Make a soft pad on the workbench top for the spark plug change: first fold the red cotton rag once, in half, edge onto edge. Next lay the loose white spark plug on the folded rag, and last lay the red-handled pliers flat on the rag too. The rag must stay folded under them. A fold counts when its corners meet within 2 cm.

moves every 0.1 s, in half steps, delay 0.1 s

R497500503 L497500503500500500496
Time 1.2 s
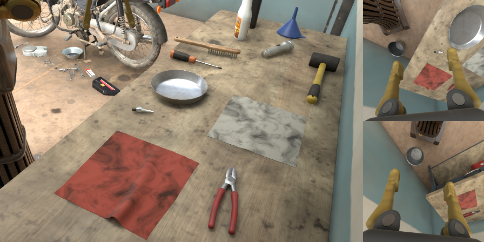C538 R357575401500600500594500533100e281529402 L460579449499600501594501533100e385511463

L498502490499498498500
L496510469497492497489
L493520438496486495500
L490530411493478494491
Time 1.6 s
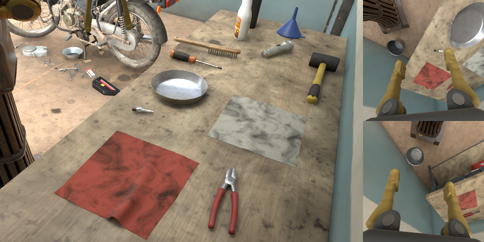C538 R357575402500600500594500533100e281529402 L459581444500600500593500537089e384513461

L488538389493474492500e501554422
L486542379491472493492e506552429
L485544375491470493500e516544444
L486542372490470491492e529534460
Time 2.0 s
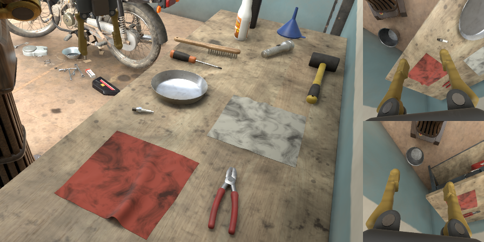C538 R357575401500600500594500533100e281529402 L458588423505600497585498552072e382519452

L486542372488470492500e537532464
L485542370488470492492e537544453
L485542370488470492500e538556444
L486542372488470492491e536570434
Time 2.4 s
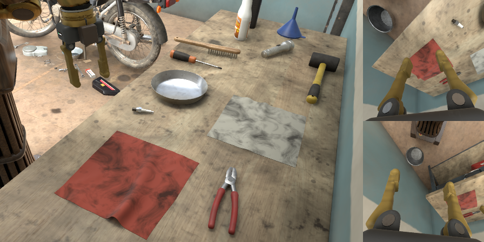C538 R357575401500600500594500533100e281529402 L455596400511599493574497567056e385523447

L486542372487470490500e533582427
L486542372487470490492e531598421
L485548375490470491500
L485556381490470491493
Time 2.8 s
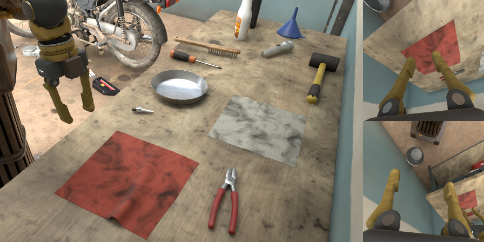C538 R357575401500600500594500533100e281529402 L454603380517598490562497578039e387531440

L486566396490470491500
L489574412488472492497
L490570437491476493500
L493558460491482495500
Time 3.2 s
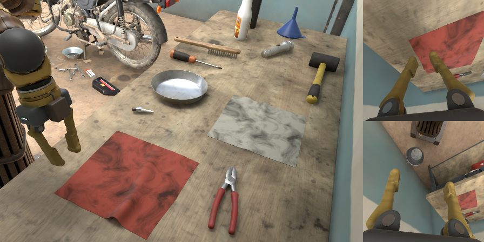C538 R357575401500600500594500533100e281529402 L452614361524597489547499588028e390547430

L495538483494490496500
L497518497
hold
hold
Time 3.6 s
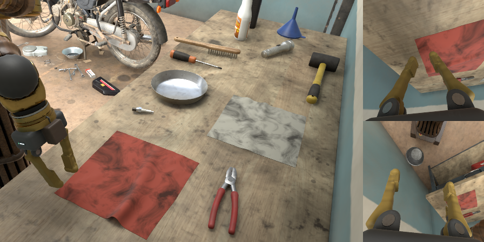C538 R357575401500600500594500533100e281529402 L451621356526596488541500591028e391554427

hold
hold
L497496508
L497494508
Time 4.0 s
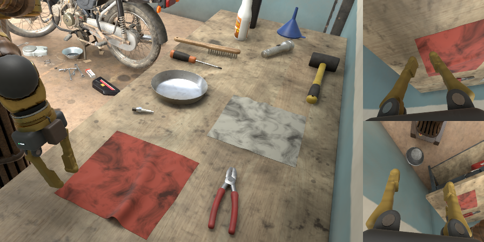C538 R357575401500600500594500533100e281529402 L451621356526596488541500591028e391554427

hold
L497496510
hold
hold
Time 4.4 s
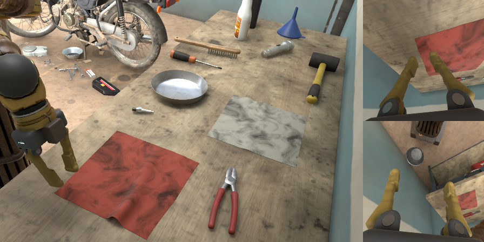C538 R357575401500600500594500533100e281529402 L452621356527596488541500591028e391554427

hold
L498518505
L501538502
L504556499
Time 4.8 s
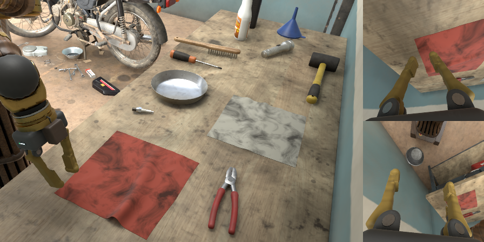C538 R357575401500600500594500533100e281529402 L452622356527596488542500591028e391554427

L506560498
L503550501
L500538506
L497520508
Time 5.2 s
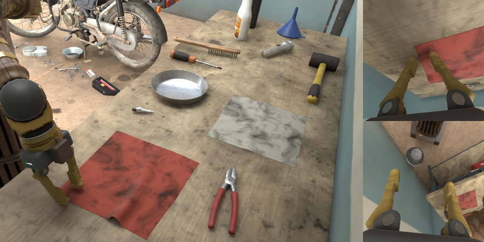C538 R357575401500600500594500533100e281529402 L453633354527596488542500591028e394561425

L496512510
hold
hold
hold
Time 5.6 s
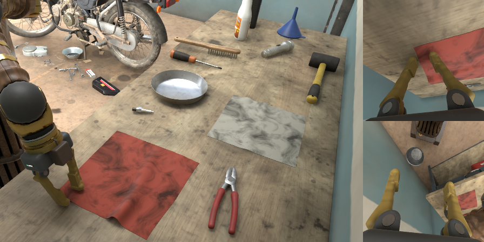C538 R357575402500600500594500533100e281529402 L453633354527595488542500591028e394562425

L498510512
L500508515499498503493
L500508517
L501506519498500501488
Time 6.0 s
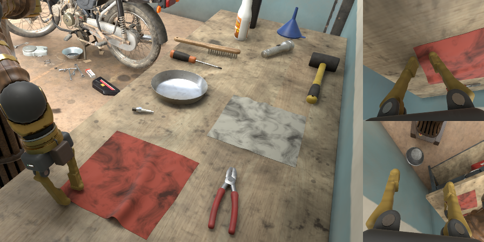C538 R357575402500600500594500533100e281529402 L454633355527596488541499591022e394562425

L500506517
L498504516498500501493
L500506517
L500504515
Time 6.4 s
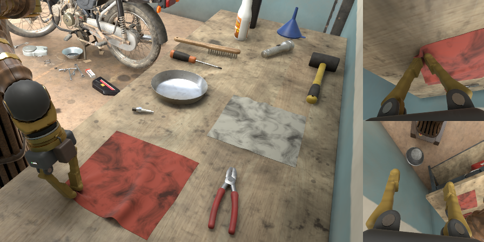C538 R357575401500600500594500533100e281529402 L454633357527595488541500591004e393560425

L499502513501500502495
hold
hold
L497500510
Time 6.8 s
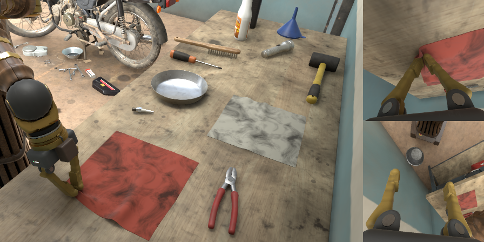C538 R357575401500600500594500533100e281529402 L455633357527596488541500591002e394559425

L500482515494500502500
L503462523490502506500
L507440540477502513500e518454519
L511432556468504521500e532426537
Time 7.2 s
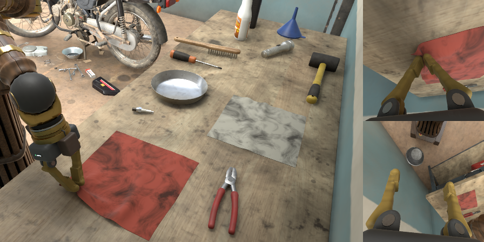C538 R357575401500600500594500533100e281529402 L455630359525596484542504591002e393556426

L519442574460504524500e550414551
L524458587460504524500
L527476595460504524500
L530486596463504526500
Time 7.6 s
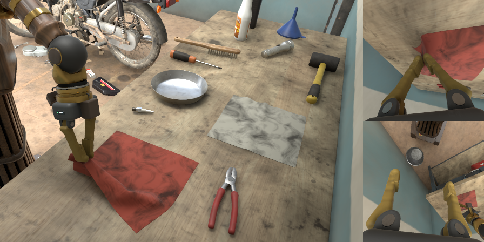C538 R357575401500600500594500533100e281529402 L459621371511592462541530586001e398536437

L536494595461504526500
L540498596463504526500
L545504592462504524500e639518600
L547506585466504522500
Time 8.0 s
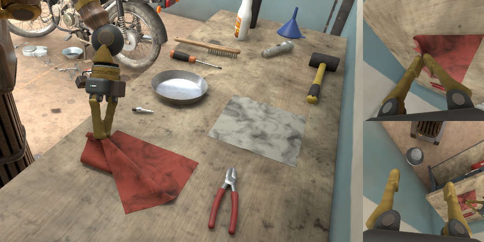C538 R357575401500600500594500533100e281529402 L466620389495579439536558573001e426525465

L540508568471504518500
L531506552477502513500
L517502532
hold
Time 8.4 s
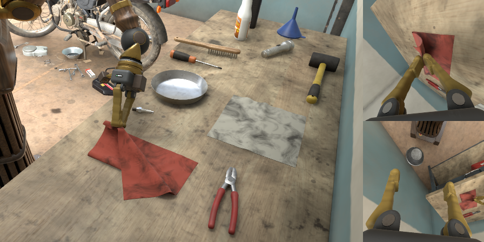C538 R357575401500600500594500533100e281529402 L472621398487569429531571563001e438528478

hold
hold
hold
hold
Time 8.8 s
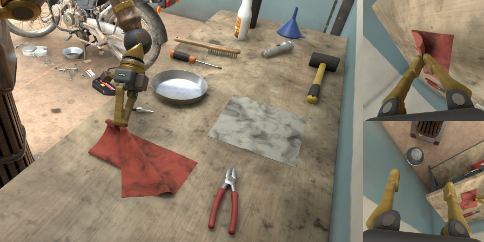C538 R357575401500600500594500533100e281529402 L472621399487568428531572563001e440529480

hold
hold
hold
hold
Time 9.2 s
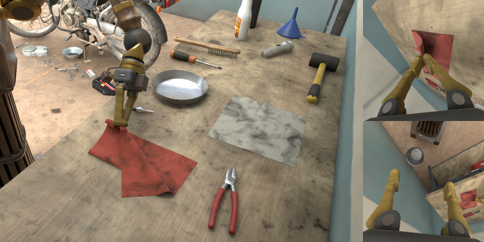C538 R357575401500600500594500533100e281529402 L472621399487568428531572563001e440529480

hold
L499498520500506500500
L499498530500510500500
L499498530500510500500
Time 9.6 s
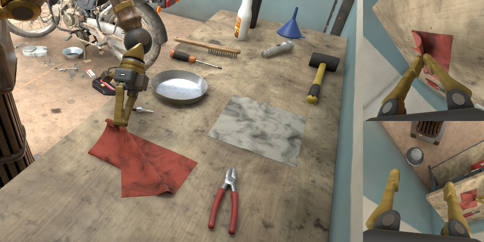C538 R357575401500600500594500533100e281529402 L472621400486568428532572562001e440529480

hold
hold
hold
hold
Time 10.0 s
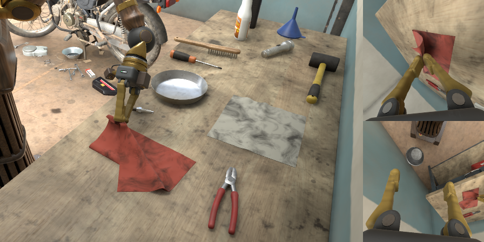C538 R357575401500600500594500533100e281529402 L472621403483568429534572561001e440529482

hold
hold
hold
hold
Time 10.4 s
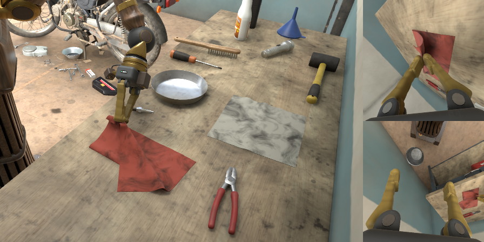C538 R357575401500600500594500533100e281529402 L472621403483568429534572561002e440529482

hold
L501496514500504500500
L503498525500510500500
L503498529500512500500
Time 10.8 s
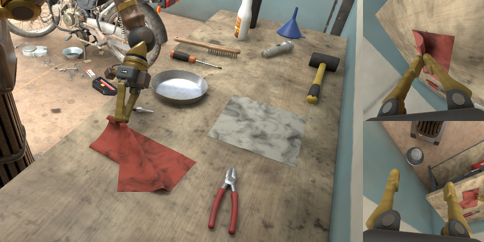C538 R357575401500600500594500533100e281529402 L472621404482568429535572560002e441529482

L504498526500510500500
L500496517500506500500
hold
hold
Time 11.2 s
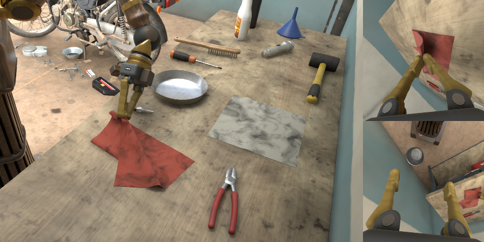C538 R357575401500600500594500533100e281529402 L473621407478568430538572559002e441530483

L500498504
hold
hold
hold
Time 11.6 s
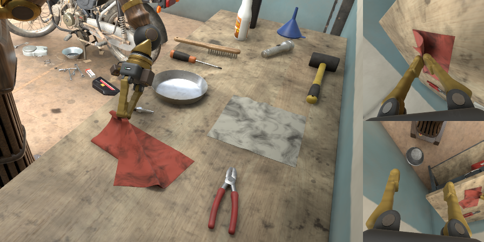C538 R357575401500600500594500533100e281529402 L473621407478568430538572559002e441530483

hold
hold
L505506517499506498500
L511514532499510498500
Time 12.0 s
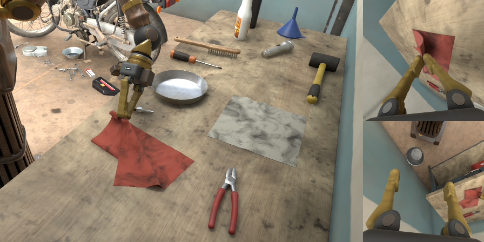C538 R357575401500600500594500533100e281529402 L473621407478568430538572559002e441530483

L517524543500512500500
L517528543498512501500
L513530532
L507526519500504500517
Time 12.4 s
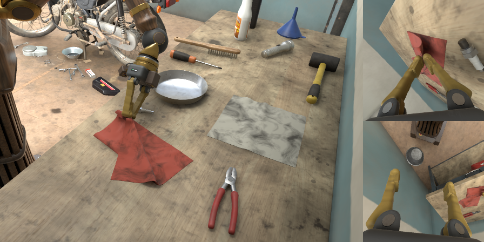C538 R357575401500600500594500533100e281529402 L476627414473568432542572555002e446534486

L501516508
hold
hold
hold
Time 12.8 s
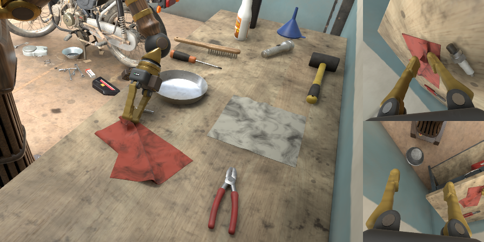C538 R357575401500600500594500533100e281529402 L476629415472568432542572555019e447536486

hold
hold
L513492521
L523484536
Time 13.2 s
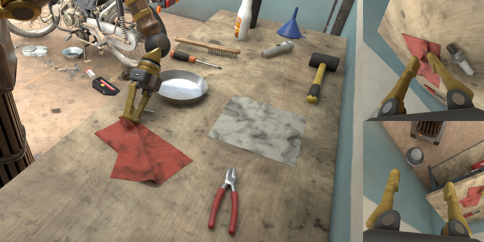C538 R357575401500600500594500533100e281529402 L476629415472568432542572555019e447536486

L527466535500504496500e496502480
L517450517502512488503
L502444482507526475500
L490452452511540463504
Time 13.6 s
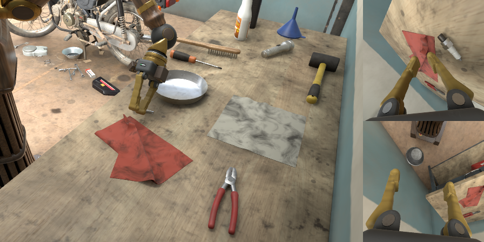C538 R357575401500600500594500533100e281529402 L481622418473571435550568553022e444532486

L479468420513550456500
L477484399514554454500
L476494391514554454500
L478500390513554452503
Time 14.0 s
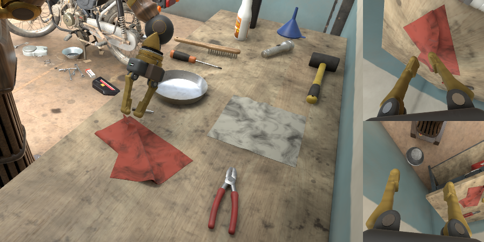C538 R357575401500600500594500533100e281529402 L478618404474582448577549540023e439531475

L479502392513554452500e453562370
L480504396513554452500e451572377
L480504400512552454500e457582386
L482502410511548457500
